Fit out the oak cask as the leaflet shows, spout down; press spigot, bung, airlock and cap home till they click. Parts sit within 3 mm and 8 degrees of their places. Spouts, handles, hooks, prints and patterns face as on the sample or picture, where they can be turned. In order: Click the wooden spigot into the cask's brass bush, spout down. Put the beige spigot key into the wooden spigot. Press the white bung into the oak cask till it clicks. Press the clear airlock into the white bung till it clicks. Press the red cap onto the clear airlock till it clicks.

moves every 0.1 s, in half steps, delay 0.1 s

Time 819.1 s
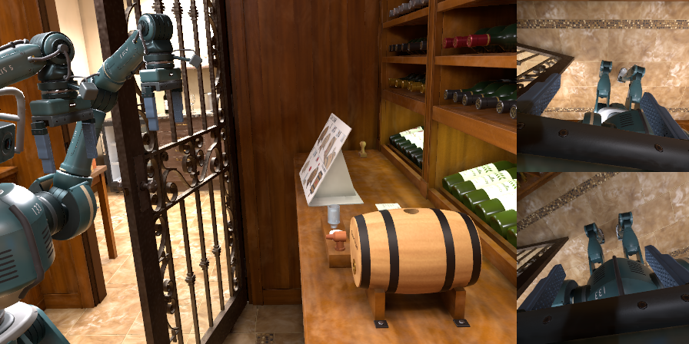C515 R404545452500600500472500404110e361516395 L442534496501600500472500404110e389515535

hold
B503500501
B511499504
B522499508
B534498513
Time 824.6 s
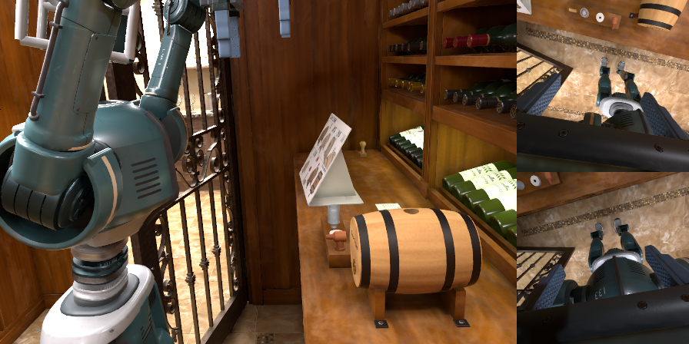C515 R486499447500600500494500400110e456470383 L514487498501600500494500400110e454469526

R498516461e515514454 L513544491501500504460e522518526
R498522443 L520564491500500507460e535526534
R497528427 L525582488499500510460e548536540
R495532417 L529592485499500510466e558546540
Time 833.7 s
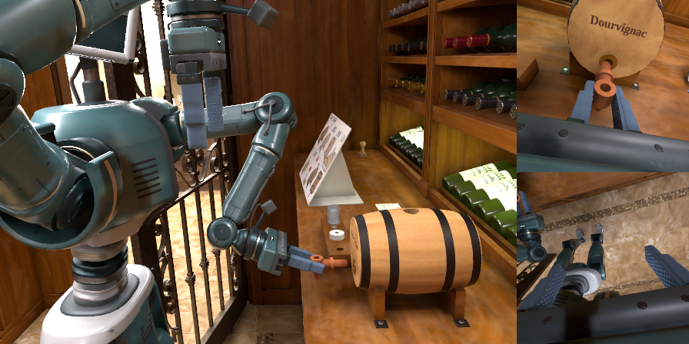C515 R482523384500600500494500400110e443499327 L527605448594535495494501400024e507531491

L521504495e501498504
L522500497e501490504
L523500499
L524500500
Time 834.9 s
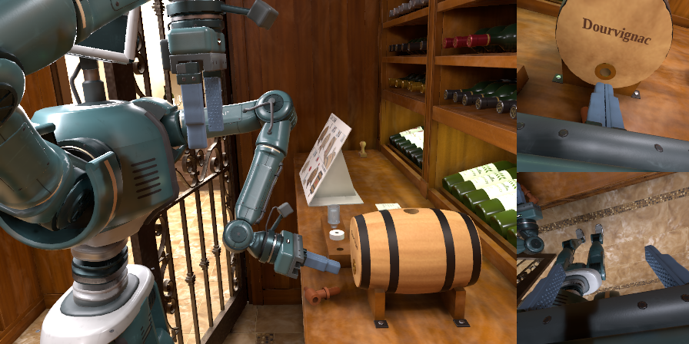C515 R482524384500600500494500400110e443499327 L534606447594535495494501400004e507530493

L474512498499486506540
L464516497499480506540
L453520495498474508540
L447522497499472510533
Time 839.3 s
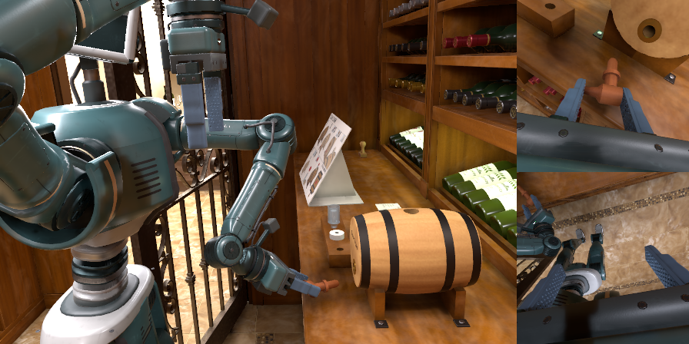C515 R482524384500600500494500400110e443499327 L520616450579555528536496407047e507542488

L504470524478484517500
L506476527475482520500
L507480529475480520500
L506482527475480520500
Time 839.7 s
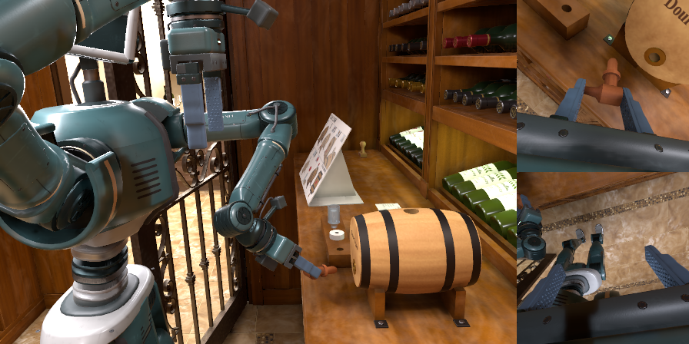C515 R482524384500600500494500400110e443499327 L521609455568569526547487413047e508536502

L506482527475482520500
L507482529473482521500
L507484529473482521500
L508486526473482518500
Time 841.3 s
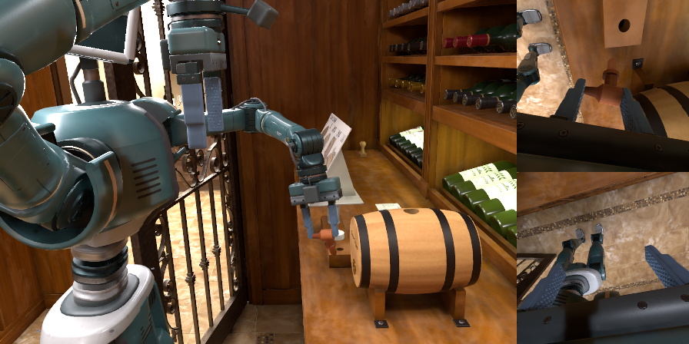C515 R482523384500600500494500400110e443499327 L531600475511597478594482469047e491539553

L523492520473482521500
L525490519475482520500
L524492518477484516500
L522494514480486513500
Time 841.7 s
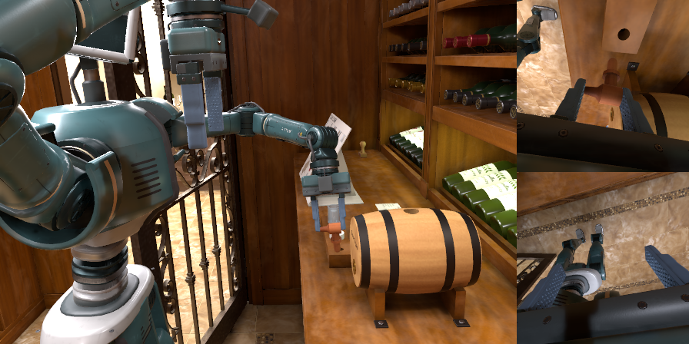C515 R482524384500600500494500400110e443499327 L536598479501592460599492485047e486543558

L516496509485490510500
L509496506491494508500
L504498502
hold
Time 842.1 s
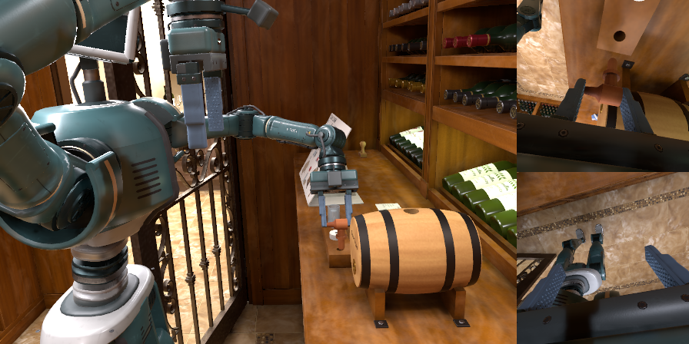C515 R482524384500600500494500400110e443499327 L539597481497587450600500494047e485545559

hold
L501500504
L499502510
L501504519
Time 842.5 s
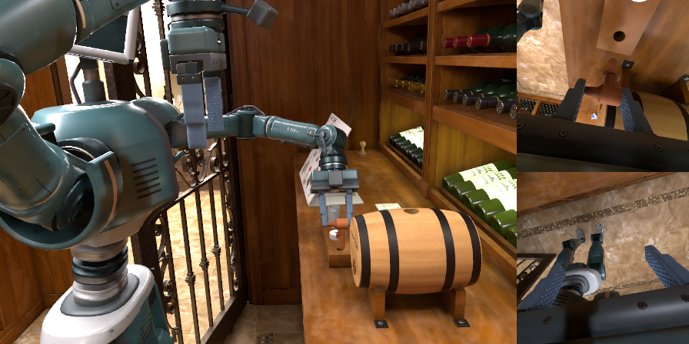C515 R482524384500600500494500400110e443499327 L539597481497586450600500494047e485545559

L501506526
L503508529
L502512528
L501514519
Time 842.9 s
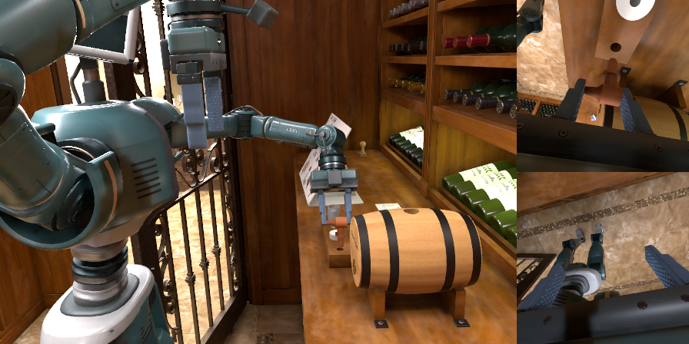C515 R482523384500600500494500400110e443499327 L540598486497586450600500494047e483545561

L501516512
L500516507
L499514503
L500508500
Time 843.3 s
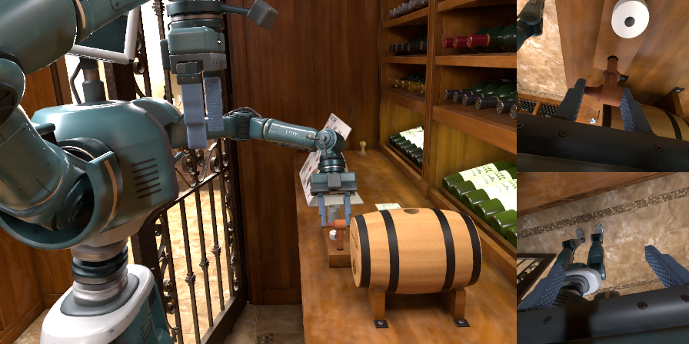C515 R482524384500600500494500400110e443499327 L540602489497586450600500494047e482547562

L500506500
hold
hold
hold
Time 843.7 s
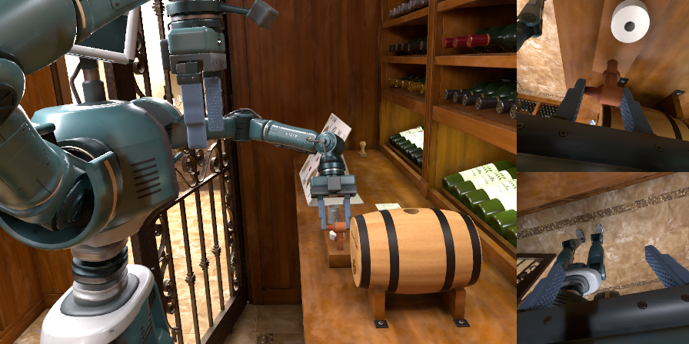C515 R482524384500600500494500400110e443499327 L540603489497586450600500494047e482547562

L500502500
L500504500
L500512500
L500516500
L500520500
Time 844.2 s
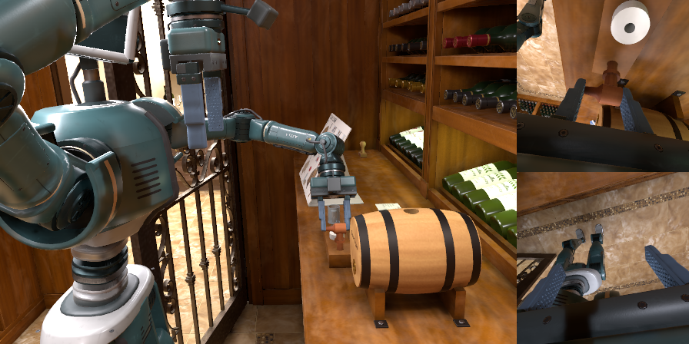C515 R482524384500600500494500400110e443499327 L540604489497586450600500494047e482548562

L500518500
L500514500
L500508500500500500513
L500504500
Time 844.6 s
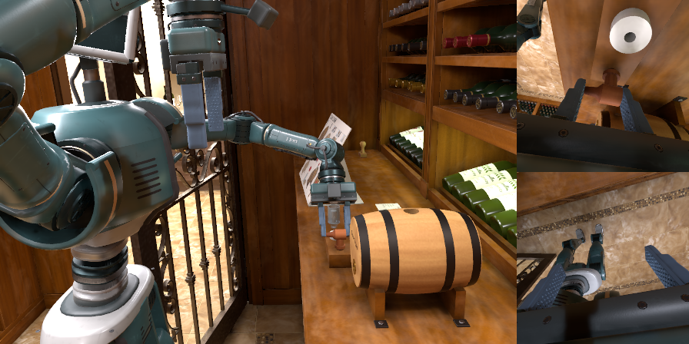C515 R482524384500600500494500400110e443499327 L540608489497586450600500494047e482549562

hold
hold
hold
L499492503
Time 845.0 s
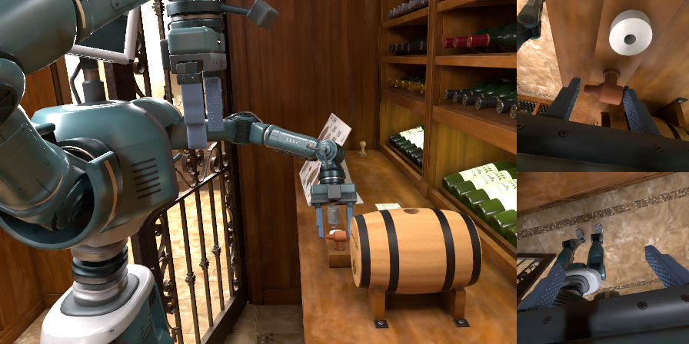C515 R482524384500600500494500400110e443499327 L540609489497586450600500494060e482549562

L501484504500500500488
L501472509500502500500
L502464511500504500500
L503460508502512499500
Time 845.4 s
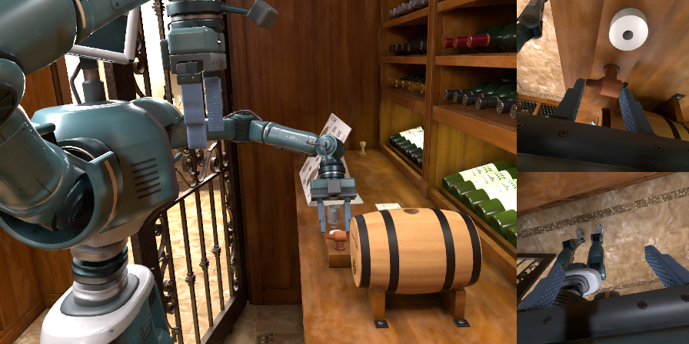C515 R482524384500600500494500400110e443499327 L540605490496586450600500493048e481548562

L504464502502520499500e512480492
L507474496503526498500
L508482490503532498500
L507484488502536496500
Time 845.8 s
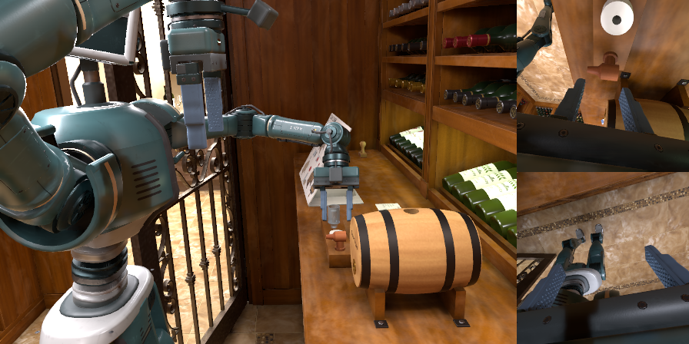C515 R482524384500600500494500400110e443499327 L541598491490587452597499478048e484545561

L507486488502536496500
L508490490502536496500
L506492491503536498500
L506496494505536497500
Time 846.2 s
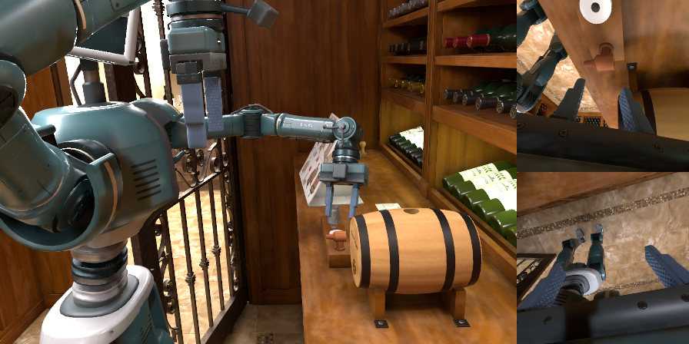C515 R482523384500600500494500400110e443499327 L542595488480588458588497453048e490544554

L505498497504536495500
L503502501502536496500
L503504501502536496500
L503504501503536498500
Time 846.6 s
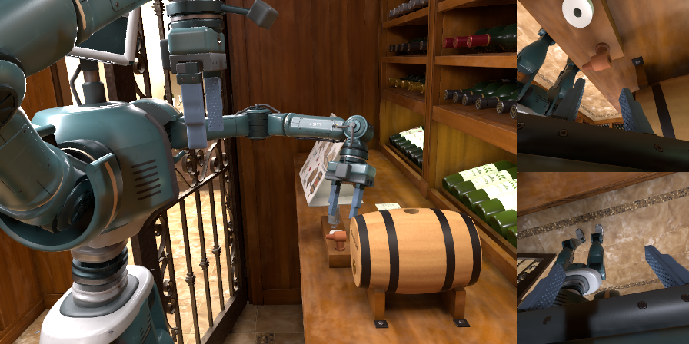C515 R482523384500600500494500400110e443499327 L543595488472590466572496431048e495544548

L503504501503536498500
L503504501504536495500
L504504502504536495500
L504504502502536496500
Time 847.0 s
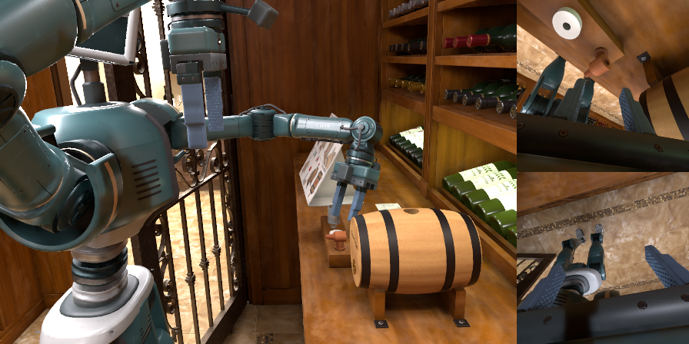C515 R482524384500600500494500400110e443499327 L544595488467591477551497414048e498544542

L504504502502536496500
L504504502503536498500
L504502499505536497500
L506502501504536495500
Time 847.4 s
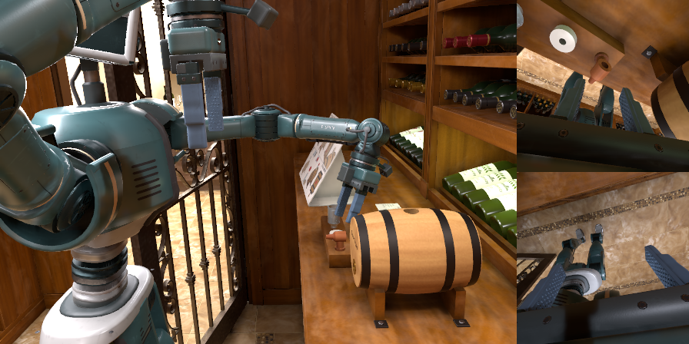C515 R482523384500600500494500400110e443499327 L545596488464592488527498404048e501543537

L504504502502536496500
L504504502502532496500
L506502501503526498500
L503500501502520499500
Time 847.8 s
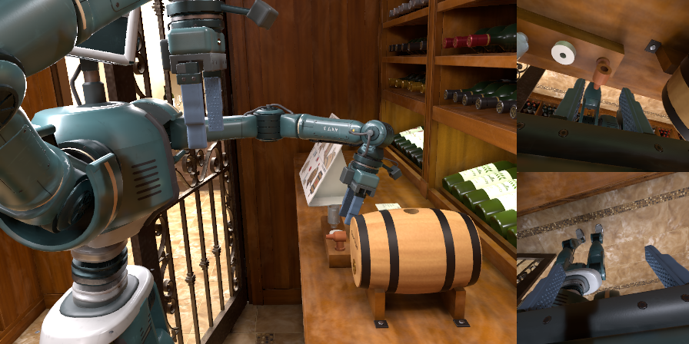C515 R482524384500600500494500400110e443499327 L545597489465594498502499400048e503542533

L502502499502512499500
hold
L500500500500502500500
Le500494500
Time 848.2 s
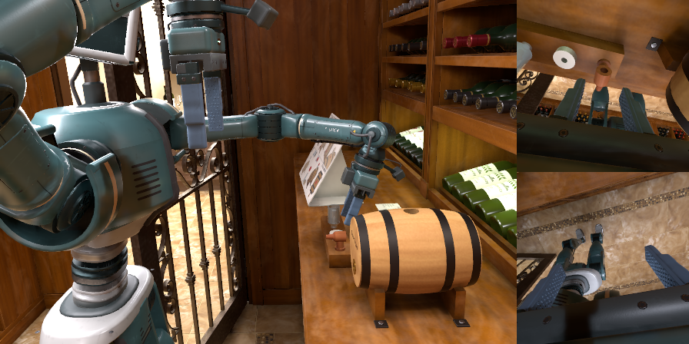C515 R482524384500600500494500400110e443499327 L546597489466594502495500400048e503542531

hold
hold
L498506501
L496512501
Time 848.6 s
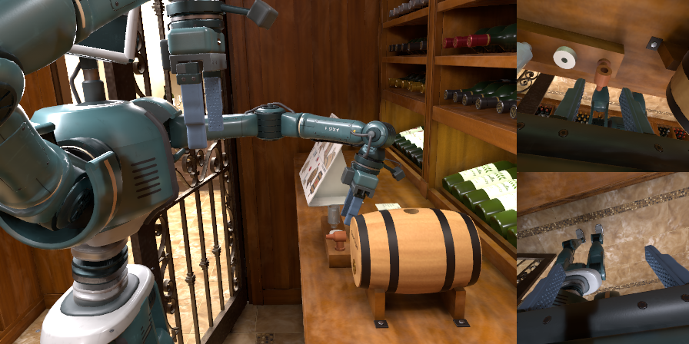C515 R482524384500600500494500400110e443499327 L546597489465594502494500400048e503541531

L493522500
L489528502
L487536502
L486540500
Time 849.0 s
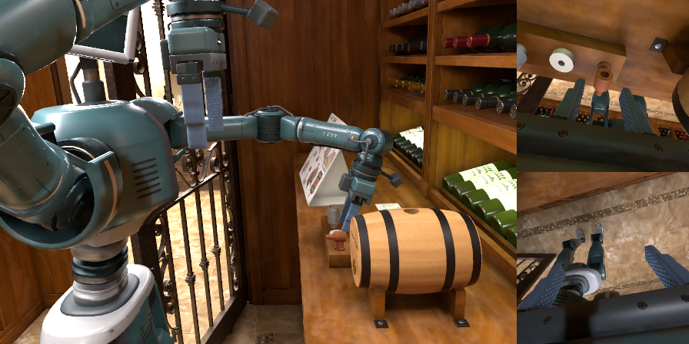C515 R482524384500600500494500400110e443499327 L544602489465594502494500400048e503543532

L486538500
L488534501
L491524501
L496514501
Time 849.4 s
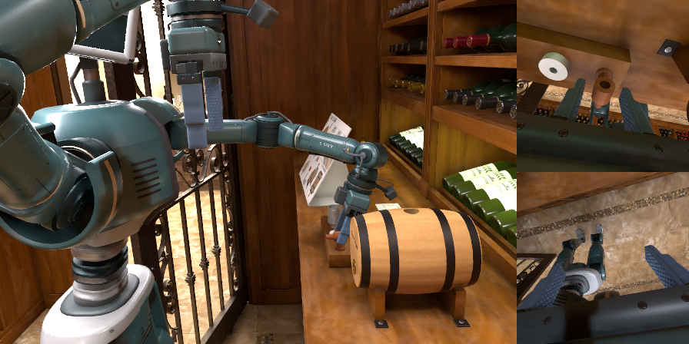C515 R482524384500600500494500400110e443499327 L541610489465594502494500400048e502547534

L498506501
hold
L500500500499500498460
L500500500499500498460
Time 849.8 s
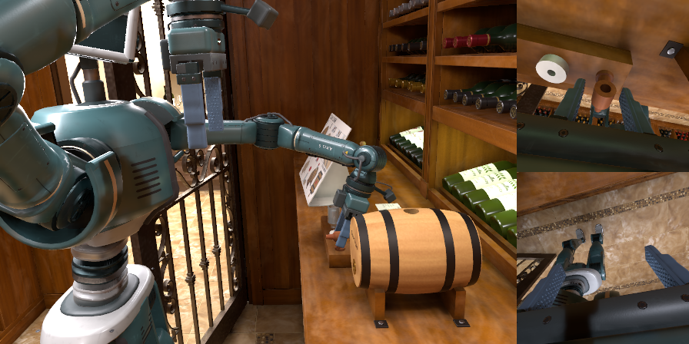C515 R482524384500600500494500400110e443499327 L541611489465594502494500400046e502548534

L500500500500500500460
L500500500500500500467
hold
hold
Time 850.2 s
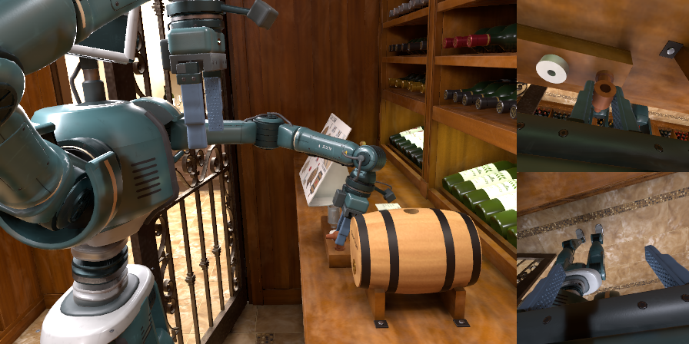C515 R482524384500600500494500400110e443499327 L541611489466594502494500400024e501548535

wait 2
L500494500
L500484500
L499470498
L496460498501500497500
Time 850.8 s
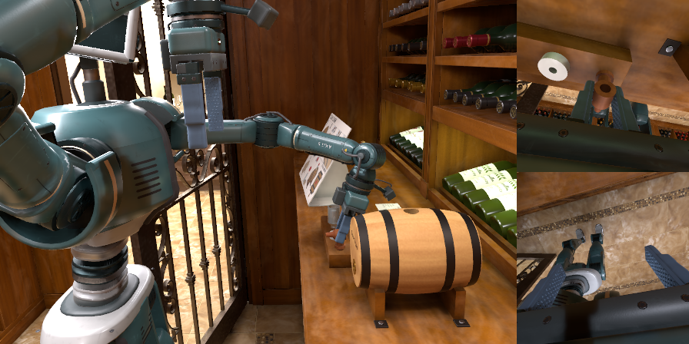C515 R482524384500600500494500400110e443499327 L541609489466594502494500400024e501547535

L491460494501500490500
L485464488499500484500
L478476481499500477500
L473488477499500469500
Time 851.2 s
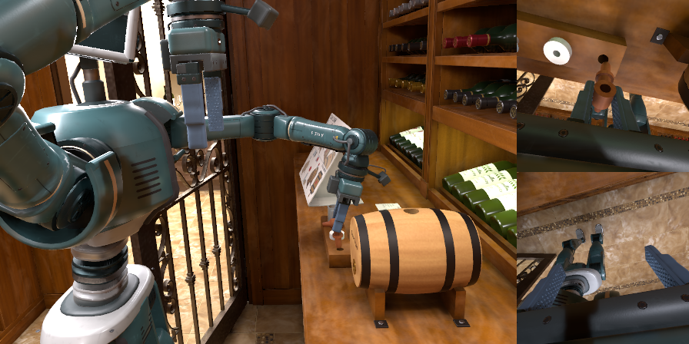C515 R482524384500600500494500400110e443499327 L539601487475597502494500400024e500543539

L468494474498500465500e478482539
L467494472497500463500
L467494472495500465500
L467494472497500463500
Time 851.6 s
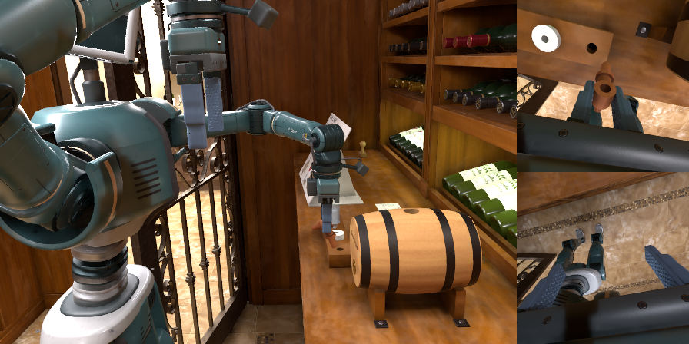C515 R482524384500600500494500400110e443499327 L532599482500600500494500400024e496540547

L467496472498500465500
L469496472498500465500
L475498471497500463500
L483500471497500463500
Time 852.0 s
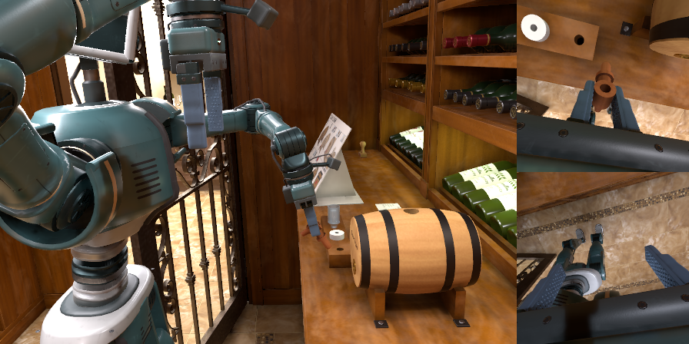C515 R482523384500600500494500400110e443499327 L526599477523597499494500400024e493539550

L489502469498500465500
L496504469498500465500
L498504468499500462500
L498504468499500462500
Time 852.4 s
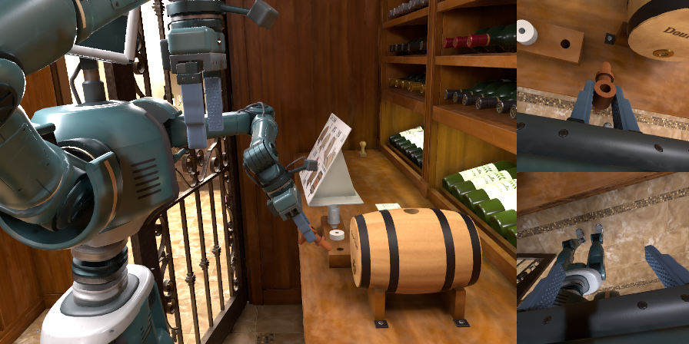C515 R482524384500600500494500400110e443499327 L524599470551586497494500400024e496541547

L498504468499500462500
L499504469497500463500
L498502468497500463500
L497502466497500463500e526510434
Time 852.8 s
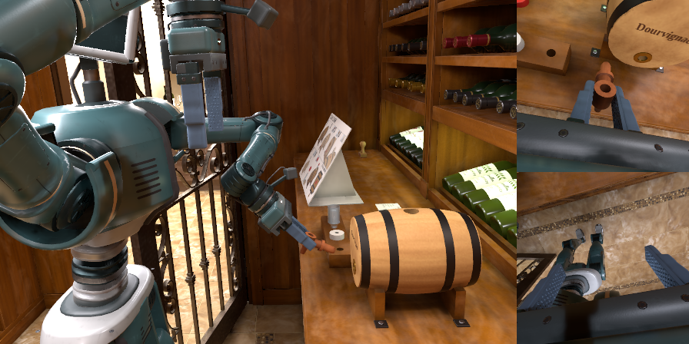C515 R482523384500600500494500400110e443499327 L523600464570571496494500400024e500546538

L495502467497500463500e533472413
L495502467499500462500e537438383
L497500473499500467500e527434378
L497500478500500471500e513454387
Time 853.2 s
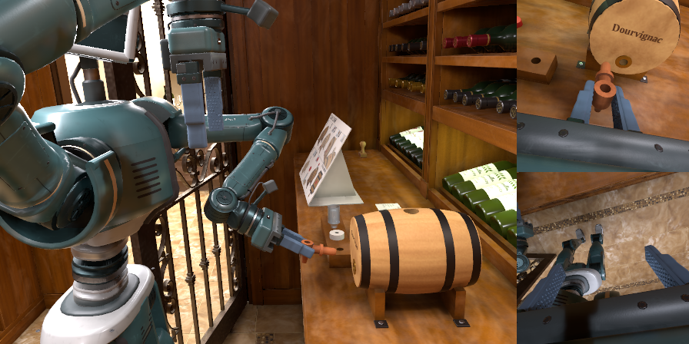C515 R482523384500600500494500400110e443499327 L522600456589546494494500400024e507542520

L497500485499500481500e504476423
L498500489499500488500e500492454
Le499498481
hold
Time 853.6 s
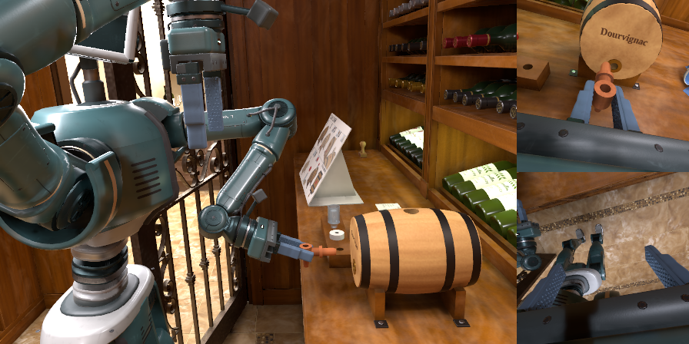C515 R482524384500600500494500400110e443499327 L521600453594534494493500400024e508536502

hold
hold
L505506497e499498491
L510512491e498494479
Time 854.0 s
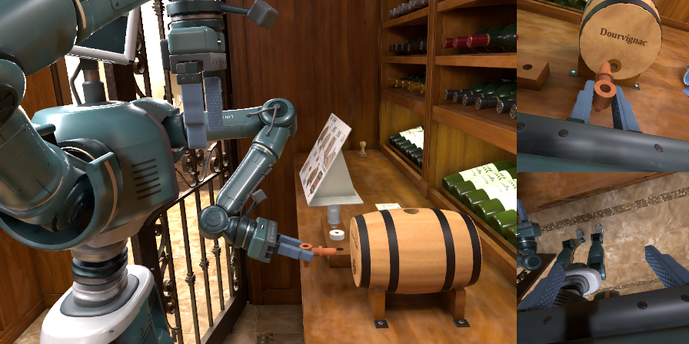C515 R482523384500600500494500400110e443499327 L521600453594534494493500400024e508536502

L518520483e498494472
L523524477e497500471
L524522479e499508484
L522518483e500510493
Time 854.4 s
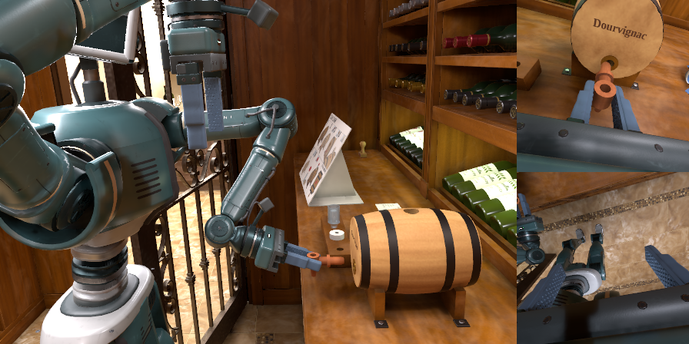C515 R482524384500600500494500400110e443499327 L526604449594534494494500400024e508535497

L520512491e499502496
L521504495500500500500e500494500
L522498497e501494509
L523500499e500498507
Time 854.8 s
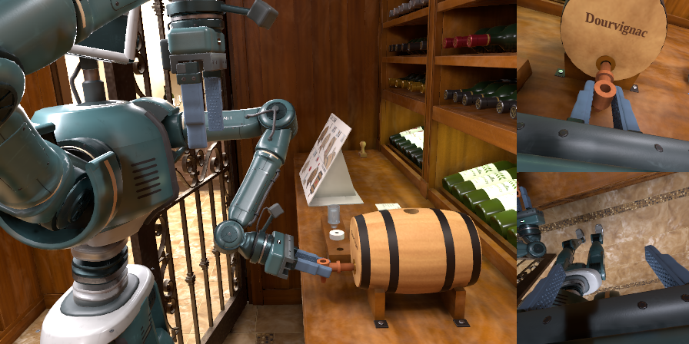C515 R482523384500600500494500400110e443499327 L530606447594534494494500400024e508536496

L528500498
L529500500
L523500499
L517500500
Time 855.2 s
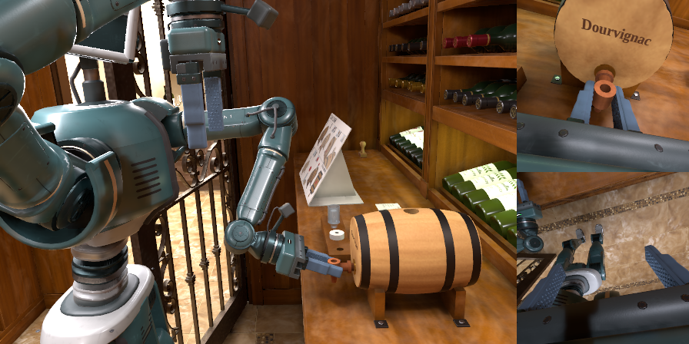C515 R482524384500600500494500400110e443499327 L536606447594534494494500400024e508535497

L509500499
hold
hold
L517500500
L526500499
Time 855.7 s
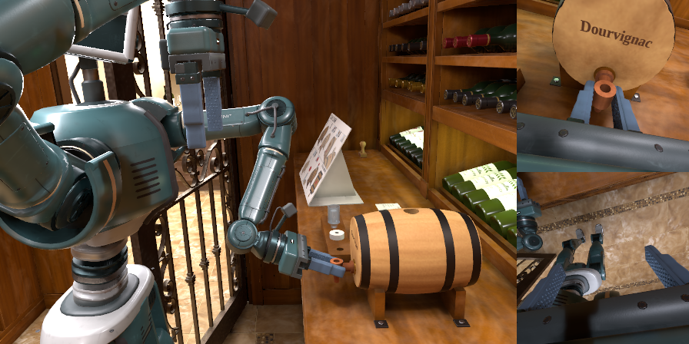C515 R481523384500600500494500400110e443499327 L536606447594534494494500400024e508534498

L538500499
L544500497
L545498499
hold
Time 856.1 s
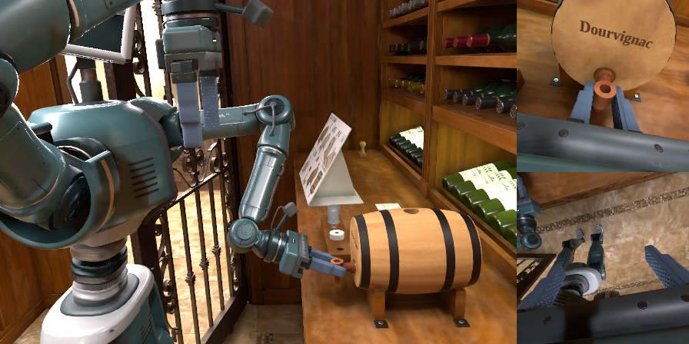C515 R480523384500600500494500400110e443499327 L537606447593536494493500400025e508534498

hold
hold
L517498500
L500498500
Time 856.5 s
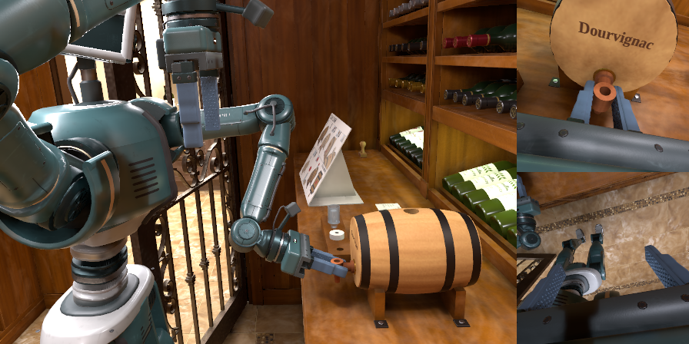C515 R480523384500600500494500400110e443499327 L538606447593536494493500400024e508533498

L496498501
hold
hold
hold
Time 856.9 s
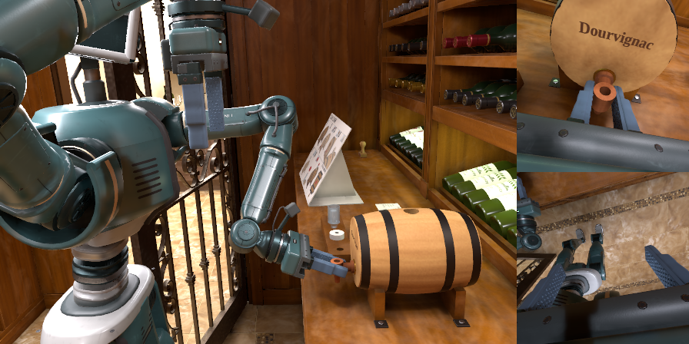C515 R482524384500600500494500400110e443499327 L538606447593535494493500400024e508534498

L500500500500500500500
hold
hold
hold
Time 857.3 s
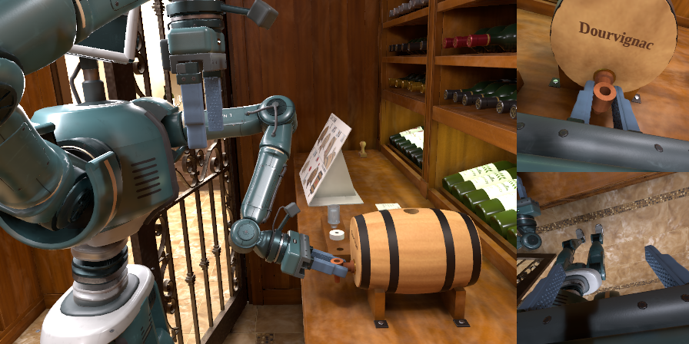C515 R482523384500600500494500400110e443499327 L538606447593535494493500400024e508534498

L498500501500500500522
hold
hold
hold
hold
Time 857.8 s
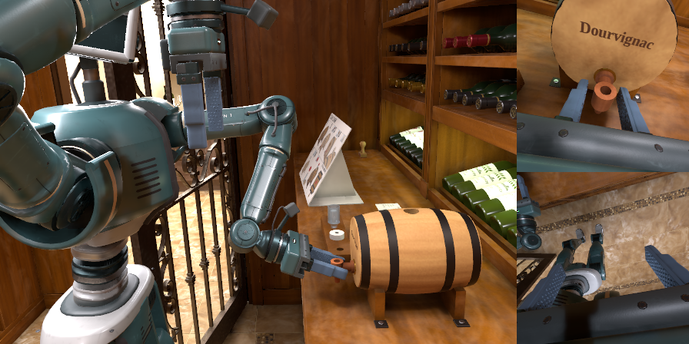C515 R482523384500600500494500400110e443499327 L537606447593535494493500400045e508534498

L493492500499500503500
L484482501499498506500
L475468505499498513500
L470456513500500522500
